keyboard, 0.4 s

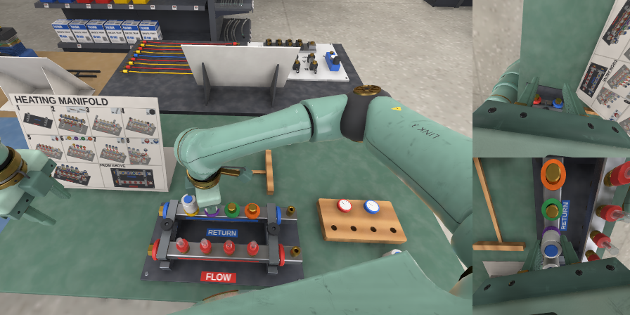R -66 504 244, -1 100 1, 20 1 -98, 35. L -370 408 186, -1 100 0, 5 0 100, 47. Base. Camera 630, 0 79 61, 100 0 0

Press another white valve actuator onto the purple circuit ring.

R> f10 x10
